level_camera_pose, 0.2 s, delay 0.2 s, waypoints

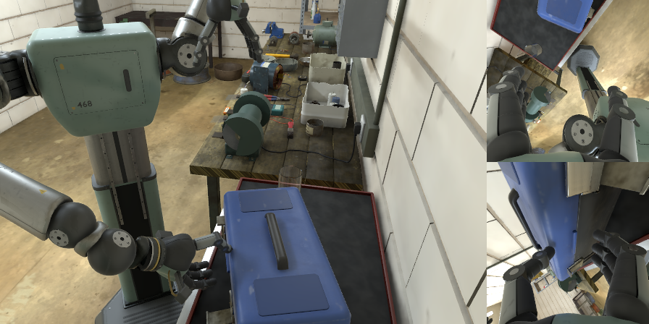R -54 567 520, 71 55 44, -56 82 -12, 59, tips 0 -30 143, 23 47 147, 0 47 147, -23 47 147. L -38 232 844, 0 100 0, -93 0 -37, 126, tips 0 76 145, 23 -74 147, 0 -74 147, -23 -74 147. Camera 1687, 0 53 85, 100 0 0
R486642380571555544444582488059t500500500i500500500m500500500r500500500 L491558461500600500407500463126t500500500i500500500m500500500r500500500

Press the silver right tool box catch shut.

R489642380564566539433573488057t500501500i500500499
